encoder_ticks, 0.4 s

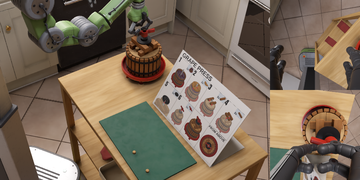R joints 26 9 50 57 116 152 118, 514 -411 258, 1 -1 -100, 88 -47 1, 0, tips 0 1 147, 18 12 108, -18 11 108, -18 -11 108. L joints -25 59 -11 62 124 143 -121, 618 -53 284, 0 0 -100, 0 -100 0, 126, tips 18 74 147, 18 -74 147, -18 -74 147, -18 74 147. Torso joints 830. Base. Camera -827 -943 1328, 66 27 -71, 38 -92 1
2345,2145,2614,2697,3370,3782,3390,0,0,1,147,18,12,108,-18,11,108,-18,-11,108,1764,2722,1920,2758,3458,3672,671,126,18,74,147,18,-74,147,-18,-74,147,-18,74,147,830,0,0,2048

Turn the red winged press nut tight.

2313,2376,2417,2601,3473,3654,3524,0,0,-1,147,18,11,108,-18,11,109,-18,-11,108,1762,2720,1921,2762,3453,3678,668,126,18,74,147,18,-74,147,-18,-74,147,-18,74,147,829,0,0,2048
